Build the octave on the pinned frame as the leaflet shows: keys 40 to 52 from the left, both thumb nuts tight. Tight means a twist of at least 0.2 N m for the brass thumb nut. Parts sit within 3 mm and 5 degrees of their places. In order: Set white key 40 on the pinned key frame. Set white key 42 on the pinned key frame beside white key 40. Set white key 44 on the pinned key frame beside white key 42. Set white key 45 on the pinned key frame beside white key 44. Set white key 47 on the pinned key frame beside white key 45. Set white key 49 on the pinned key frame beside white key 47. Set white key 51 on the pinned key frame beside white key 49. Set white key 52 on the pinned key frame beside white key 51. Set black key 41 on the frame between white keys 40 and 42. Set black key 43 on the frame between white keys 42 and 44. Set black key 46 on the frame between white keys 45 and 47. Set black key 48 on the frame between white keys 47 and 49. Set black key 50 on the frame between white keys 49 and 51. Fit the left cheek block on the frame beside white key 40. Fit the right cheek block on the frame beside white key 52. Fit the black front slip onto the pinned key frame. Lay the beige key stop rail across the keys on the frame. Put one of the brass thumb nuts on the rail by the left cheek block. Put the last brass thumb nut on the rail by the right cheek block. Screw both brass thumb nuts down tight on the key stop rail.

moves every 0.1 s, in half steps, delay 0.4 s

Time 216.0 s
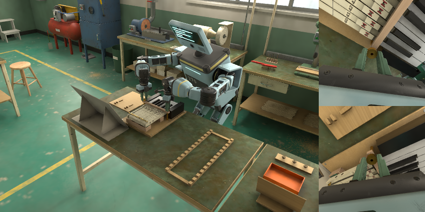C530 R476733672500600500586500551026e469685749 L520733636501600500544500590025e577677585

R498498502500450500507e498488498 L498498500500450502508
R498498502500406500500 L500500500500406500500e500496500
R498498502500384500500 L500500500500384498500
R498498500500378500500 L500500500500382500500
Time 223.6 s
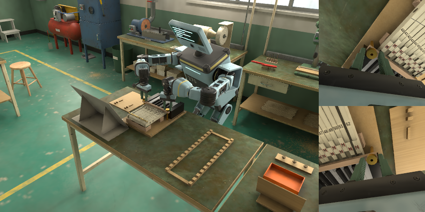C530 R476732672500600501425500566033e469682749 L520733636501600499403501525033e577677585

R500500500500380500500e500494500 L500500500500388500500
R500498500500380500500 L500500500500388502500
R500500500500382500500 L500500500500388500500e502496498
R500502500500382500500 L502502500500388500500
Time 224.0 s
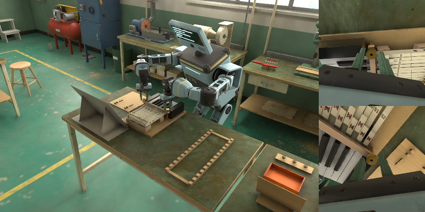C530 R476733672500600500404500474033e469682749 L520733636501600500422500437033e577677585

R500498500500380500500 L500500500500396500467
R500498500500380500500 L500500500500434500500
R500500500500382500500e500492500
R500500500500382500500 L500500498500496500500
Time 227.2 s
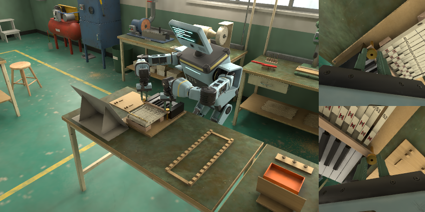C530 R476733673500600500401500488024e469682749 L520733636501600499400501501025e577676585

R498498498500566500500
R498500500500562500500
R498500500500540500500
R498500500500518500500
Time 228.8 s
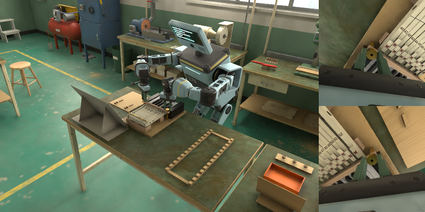C530 R475733672500600500452500587026e469683749 L520733636501600499405501531026e577677585

R500500500500572500500e498496500 L500500500500572500500e500496500
R500500500500570500500 L500500500500570500500
R500500500500572500500 L500500500500570500500
R500498500500574500500 L502500500500572498500
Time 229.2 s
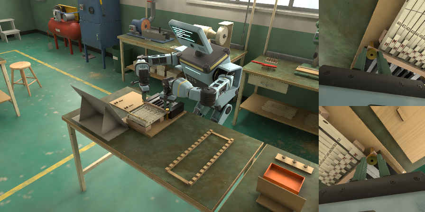C530 R475733672500600500472500596026e469683749 L520733636501600499414501551026e577677585

R502500498500568500500 L502500500500568500500
R502500498500544500500 L502500498500544500500
R500500498 L500500498500518500500
hold
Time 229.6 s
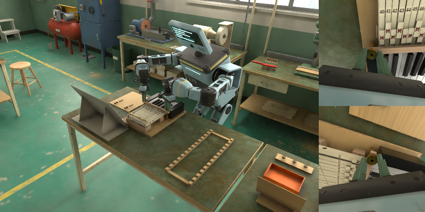C530 R475733673500600500522500597027e469683749 L520733636500600500451501587026e577677585

hold
R500500500500500500510 L500500498500500500510
R500500500500500500508 L500500498500500500507
hold
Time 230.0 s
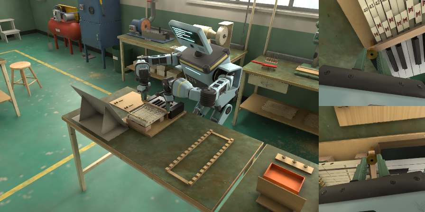C530 R476733673500600501553500585025e469684749 L520733636501600500481500598026e577678585

hold
R500498500 L500498502
R500486500 L500486502e498484502
R500470500 L500470500
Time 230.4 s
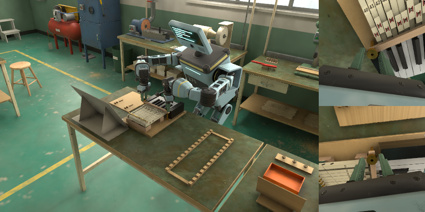C530 R476733672500600501553499585033e469684749 L520733635501600500481500598034e578678585

R500444502 L502444498
R497420508500500500540 L511420498500500500540
R490404527500500500540e499446522 L529404494500500500540
R482404548500500500540e499434542 L550404492500500500540
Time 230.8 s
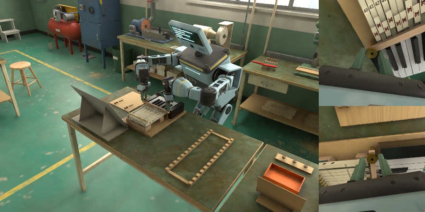C530 R476732673500600501553499585033e469683749 L520732636501600500481500598033e577676585

R477420569500500500532e502442567 L571420489
R474444577e504456576 L579444486
R478468561e506466562 L565468488
R486490538 L542490492
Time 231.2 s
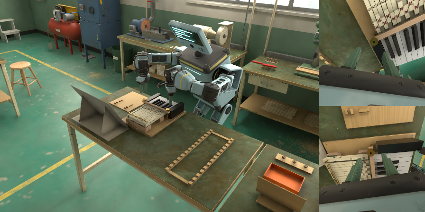C530 R474716675500600500553500585048e469675751 L523717635500600500481500598054e580668584

R492496515 L517498495
hold
L500500500
hold
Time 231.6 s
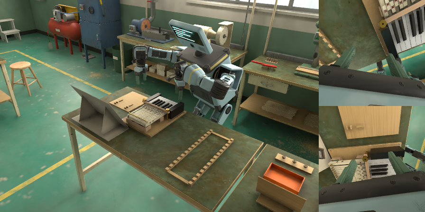C530 R469703690500600500553500585080e470665765 L539703633500600500481500598079e591662579

hold
hold
hold
hold
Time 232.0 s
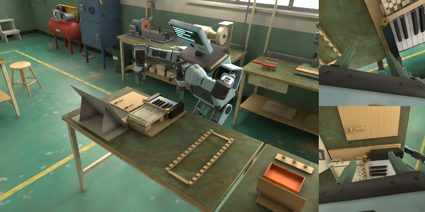C530 R468703691500600500553500585080e470664767 L540703632500600500481500598079e593662579

hold
hold
hold
hold
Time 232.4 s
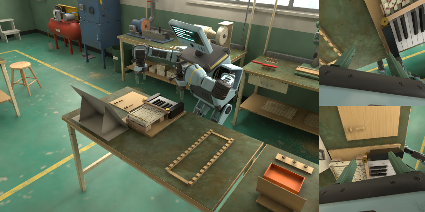C530 R468703691500600500553500585080e470664766 L540703632501600500481500598079e593662579

hold
hold
hold
hold
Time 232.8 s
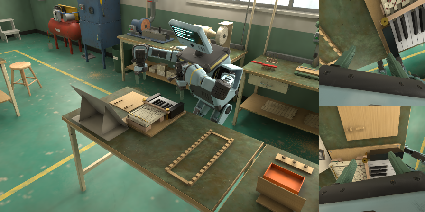C530 R468703691500600500553500585080e470664766 L540703632501600500481500598079e593662579

done
